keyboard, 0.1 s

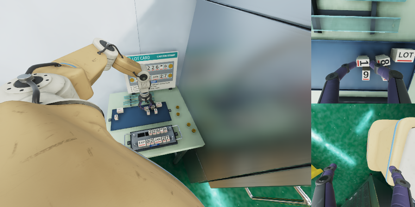R 210 926 -297, 0 100 0, -73 0 68, 126, tips 0 -74 146, 0 74 147. L -71 632 481, 0 100 0, 97 0 25, 30, tips 0 23 146, 0 -23 147. Base. Head 43 50. Camera 1523, 0 77 64, 100 0 0

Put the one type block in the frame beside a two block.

L> x16 thumb 0 -1 -1 index 0 2 -1
